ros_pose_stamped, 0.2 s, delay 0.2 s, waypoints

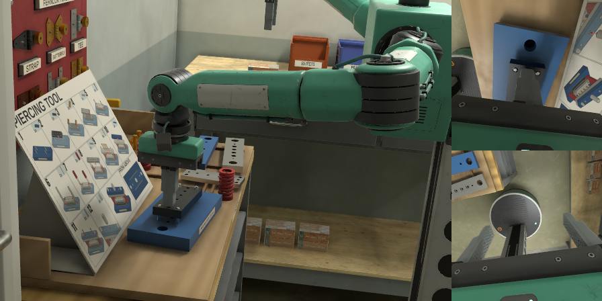R 410 -202 341, 0 1 -100, 0 -100 -1, 110. L 508 545 92, 0 -3 -100, 100 -9 0, 0. Base. Camera 253 1670 566, 13 -94 -31, -99 -16 6
right_pose: {position: {x: 0.4096, y: -0.2015, z: 0.3411}, orientation: {x: -1.000, y: 0.000, z: -0.001, w: 0.003}}
right_gripper: {position: 0.1100}
left_pose: {position: {x: 0.5084, y: 0.5454, z: 0.0921}, orientation: {x: 0.740, y: 0.673, z: -0.009, w: 0.010}}
left_gripper: {position: 0.0000}
base: {forward: 0.0000, left: 0.0000, turn_left: 0.000}

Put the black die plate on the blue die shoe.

right_pose: {position: {x: 0.4093, y: -0.2013, z: 0.3412}, orientation: {x: -1.000, y: 0.000, z: 0.001, w: 0.000}}
left_pose: {position: {x: 0.5077, y: 0.5445, z: 0.0787}, orientation: {x: 0.740, y: 0.673, z: -0.008, w: 0.009}}
base: {forward: -0.0002, left: 0.0002, turn_left: 0.000}
